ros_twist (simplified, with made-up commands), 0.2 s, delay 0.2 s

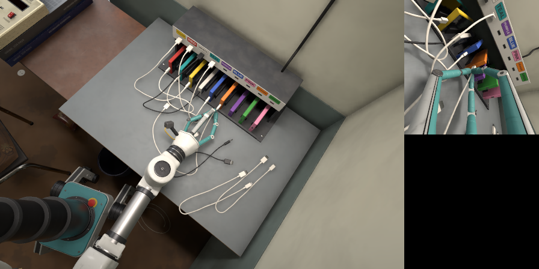R 536 -451 46, 92 -29 -26, -14 -87 48, 1, tips 0 -7 198, 5 2 197, -7 3 199. Base. Camera 180 -464 841, 32 3 -95, 33 -94 8

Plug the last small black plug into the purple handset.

twist: {linear: {x: -0.031, y: 0.006, z: 0.016}, angular: {x: 0.00, y: 0.00, z: 0.00}}
gripper: {position: 0.021}
thumb: {thumb_x: 0.000, thumb_y: 0.000, thumb_z: 0.000}
index: {index_x: -0.005, index_y: -0.005, index_z: 0.000}
middle: {middle_x: 0.002, middle_y: -0.005, middle_z: 0.001}
cmd_vel: {linear: {x: 0.000, y: 0.000}, angular: {z: 0.00}}
